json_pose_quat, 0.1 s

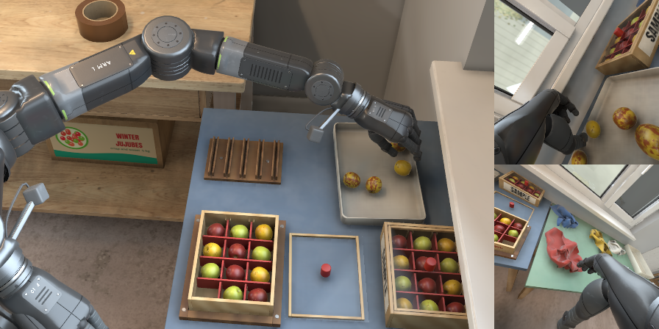R 429 -75 187, 0 0 -100, 100 -9 0, 96, tips 15 -12 123, 21 106 124, 4 106 125, -13 107 122, -28 104 102. L 775 546 61, 44 22 -87, -89 26 -39, 22, tips 15 -21 124, 15 -73 126, 7 -43 74, -10 -41 66, -22 -39 59. Camera 801 -382 1034, -24 61 -76, 93 36 0
{"right": {"position": [0.429, -0.075, 0.187], "rotation": [0.001, -0.738, -0.675, 0.000], "gripper": 0.096, "thumb": [0.015, -0.012, 0.123], "index": [0.021, 0.106, 0.124], "middle": [0.004, 0.106, 0.125], "ring": [-0.013, 0.107, 0.122], "little": [-0.028, 0.104, 0.102]}, "left": {"position": [0.775, 0.546, 0.061], "rotation": [0.252, -0.607, 0.752, -0.054], "gripper": 0.022, "thumb": [0.015, -0.021, 0.124], "index": [0.015, -0.073, 0.126], "middle": [0.007, -0.043, 0.074], "ring": [-0.010, -0.041, 0.066], "little": [-0.022, -0.039, 0.059]}}

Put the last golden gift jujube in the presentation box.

{"right": {"rotation": [0.002, -0.738, -0.675, 0.001]}, "left": {"position": [0.776, 0.545, 0.057], "thumb": [0.015, -0.022, 0.124], "index": [0.015, -0.072, 0.126], "little": [-0.021, -0.039, 0.059]}}
